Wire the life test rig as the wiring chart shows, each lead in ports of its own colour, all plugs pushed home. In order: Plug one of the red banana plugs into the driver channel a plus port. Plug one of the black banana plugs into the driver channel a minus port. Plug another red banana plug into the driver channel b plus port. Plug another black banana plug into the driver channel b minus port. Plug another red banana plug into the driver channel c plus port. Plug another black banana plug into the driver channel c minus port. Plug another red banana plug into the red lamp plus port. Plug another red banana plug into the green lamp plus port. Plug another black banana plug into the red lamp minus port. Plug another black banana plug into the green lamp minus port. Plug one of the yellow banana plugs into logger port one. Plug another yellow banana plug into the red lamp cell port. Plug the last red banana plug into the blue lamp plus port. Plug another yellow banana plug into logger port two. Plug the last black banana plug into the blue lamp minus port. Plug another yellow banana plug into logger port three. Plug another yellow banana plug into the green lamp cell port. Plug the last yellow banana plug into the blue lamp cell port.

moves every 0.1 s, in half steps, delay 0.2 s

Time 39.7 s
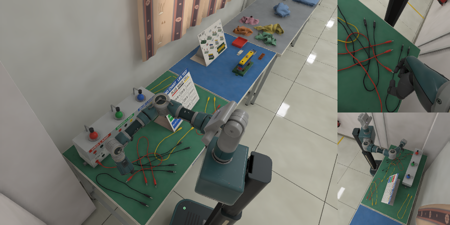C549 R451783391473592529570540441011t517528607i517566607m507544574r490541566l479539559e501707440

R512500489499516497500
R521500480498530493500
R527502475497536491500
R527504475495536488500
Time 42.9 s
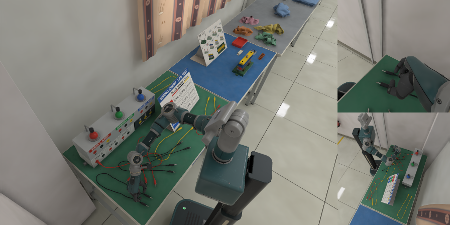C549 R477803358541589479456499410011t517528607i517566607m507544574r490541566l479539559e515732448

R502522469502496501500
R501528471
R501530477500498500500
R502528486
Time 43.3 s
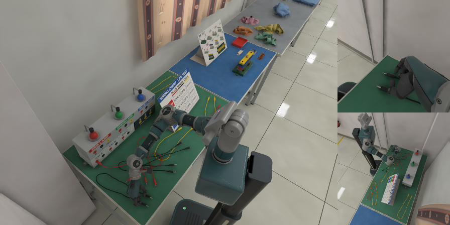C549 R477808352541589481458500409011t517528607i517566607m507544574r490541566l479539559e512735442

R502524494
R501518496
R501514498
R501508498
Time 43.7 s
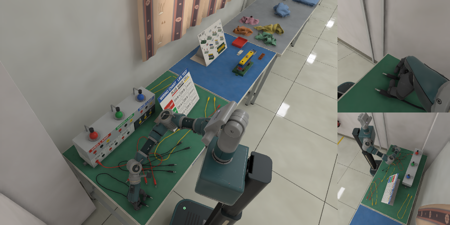C549 R477813350542589481459500409011t517529607i517566607m507544574r490541566l479539559e512738440

hold
hold
Rt499504500i500495500
hold
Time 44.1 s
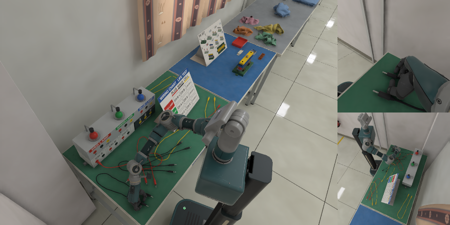C549 R477814350542589481459500409011t518529606i517566607m507544574r490541566l479539559e512739439

Ri500495500
Ri500495500
Rt499502501
Ri500495501
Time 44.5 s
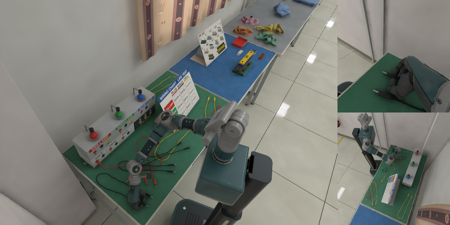C549 R477814350541589481459500409004t518533606i518559608m507544574r490541566l479539559e512739439

Rt499503500i500498500
Rt500501499i501498499m500500499
Rt500505497i501495496m500500497r500500498l500500498
Rt501509495i502491494r500500497l501500497
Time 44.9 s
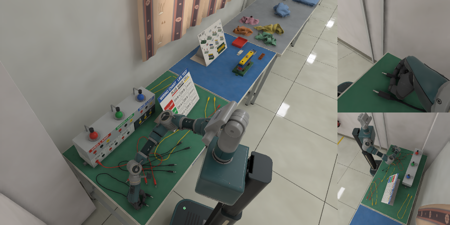C549 R477814350541589481459500409002t518534606i519557608m507544574r490541566l479539559e512739439

R503498499m500500497
R503492499t501510496i502491496m500500497r500500497l501501497
R501484498t500508497i501492497m500500497r500500497
R501480498t500505498i500495498m500500497r500500497l500500498
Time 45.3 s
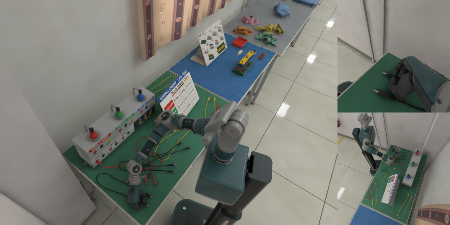C549 R477813350542589481459500409000t518535605i520556607m507544570r490540563l479539556e512738440

R498474499t500504498i499496498m500500497r500500497l500500498
R498470499m500500497l500500498
R498472499i501496498m500500497r500501497l500501498
Rm500500497
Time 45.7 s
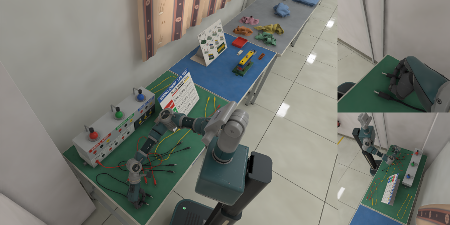C549 R477808350541589481459500409000t518535606i519556608m507544566r490540559l479540553e512735441

hold
Rm500501498r499501499l500501499
hold
R501494498502494501500
R502484501506488502500t501504498r500501499
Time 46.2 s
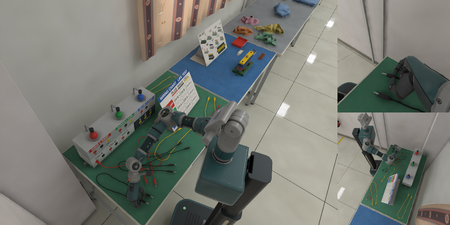C549 R477807351541589481459500409001t518535606i519556608m507545563r490542557l478541551e511734442

R500476506509480505500
R504472514511472510500
R504474520513466513500
R505478525514466515500
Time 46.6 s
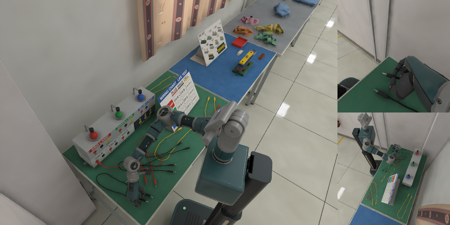C549 R477802353540591491471504404001t518535606i519556608m507545562r490543556l478542551e509730441

R502484526514466515500t501505498i501495498
R500486525514466515500t501504498i501496498
R498488525512466514500
R498490527512466514500i500496498
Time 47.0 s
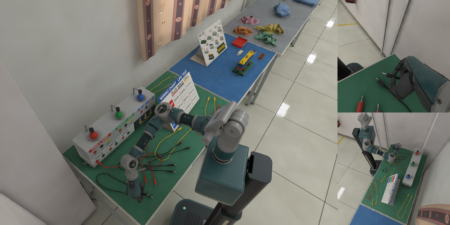C549 R476798360528595511498512401001t518535606i519556608m507545562r490543556l478542551e506723441

R498492527512464514500
R496492524510464514500
R494492523510464514500
R494494523510464514500
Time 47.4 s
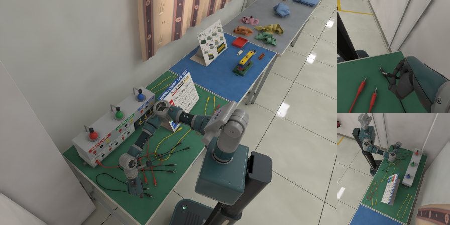C549 R475797366514596524521520404001t518535606i519556608m507545562r490543556l478542551e504719440

R493494523508464513500
R493494523509464511500
R490496524509464511500e493480496
R490496524507464511500e493478496
